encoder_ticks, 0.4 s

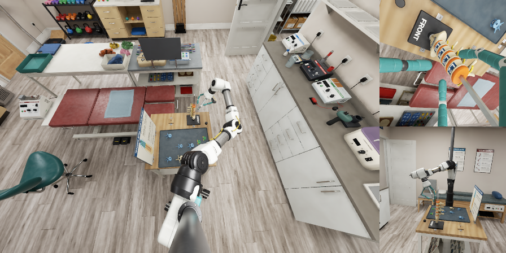R joints -52 54 79 64 -96 96 97, 164 -791 1074, 36 15 -92, 84 38 39, 54, tips 0 -25 168, 33 19 200, -33 19 200. Torso joints 525. Base. Head -69 61. Camera -6 -77 2031, 17 -44 -88, -94 -35 0
1460,2663,2948,2776,952,3136,3149,54,0,-25,168,33,19,200,-33,19,200,525,0,0,2048,1260,2747

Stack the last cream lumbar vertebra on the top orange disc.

1433,2487,2976,3029,946,3152,3214,54,0,-25,168,33,19,200,-33,19,200,525,0,0,2048,1260,2747
